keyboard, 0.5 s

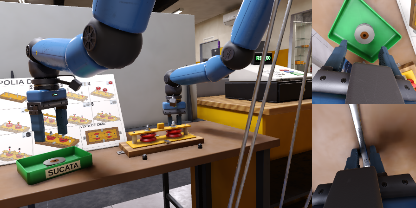R 71 233 979, 0 100 1, 100 0 8, 26. L -298 141 625, 0 100 0, 37 0 93, 70. Base. Camera 245, -1 12 99, 100 5 0

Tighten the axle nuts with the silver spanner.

R> a1 r1 w9 q1 x26
